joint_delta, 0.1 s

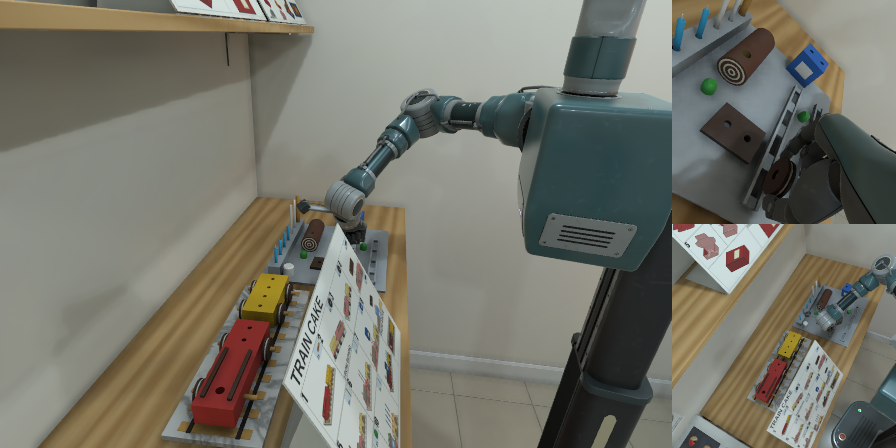R joints 84 42 -118 105 59 -93 150, 471 -231 76, -6 1 -100, 19 -98 -2, 25, tips 15 19 124, 15 74 125, 7 43 64, -10 41 57, -21 40 52. Torso joints 794. Base. Camera 191 674 615, 29 -86 -43, -94 -33 3

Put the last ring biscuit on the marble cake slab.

R527503535512542483478485t501512498i502489498m500501499r499501499l500500500 B500500500
